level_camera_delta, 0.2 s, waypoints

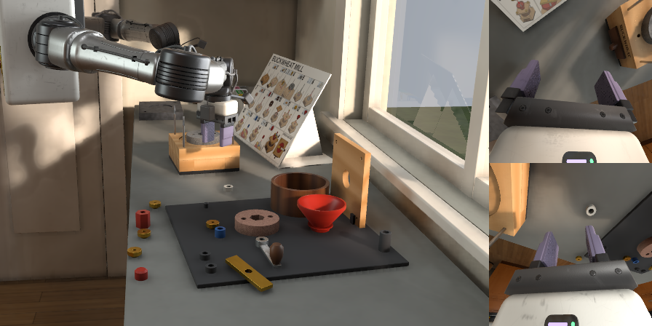R -62 438 1605, 0 100 0, 79 0 -62, 48. L -168 383 2044, 47 87 -18, -36 0 -93, 94. Base. Camera 563, 1 30 95, 100 -2 0

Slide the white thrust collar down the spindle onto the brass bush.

R524538478501498500500 L500500500500500500500 B500500500
